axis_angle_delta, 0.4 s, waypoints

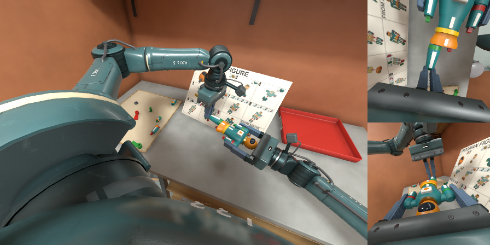R 438 174 156, -11 99 6, 99 11 0, 102. L 440 300 169, -1 3 -100, -100 -10 0, 7. Base. Head 47 44. Camera 86 60 527, 49 53 -69, 73 -68 0

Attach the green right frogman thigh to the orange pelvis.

right position: -0.2 1.5 0.1; rotation: 0.79 -0.58 -0.22 0.1; gripper: 9.2
left position: 0.2 -1.4 -0.1; rotation: -1.00 -0.02 0.01 1.8; gripper: 0.0
base: 0.0 0.0 0.0
